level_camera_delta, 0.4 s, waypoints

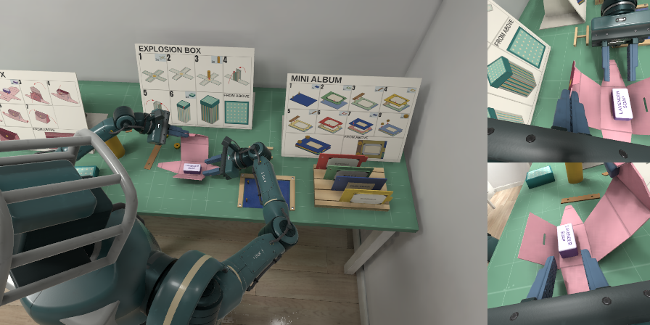R -155 1024 611, -87 49 7, 8 0 100, 37. L -231 948 702, 77 62 16, -12 38 -92, 0. Base. Camera 1056, -2 85 52, 100 3 0

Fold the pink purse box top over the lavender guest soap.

R477502501500500500500 L500500500500500500499 B500500500
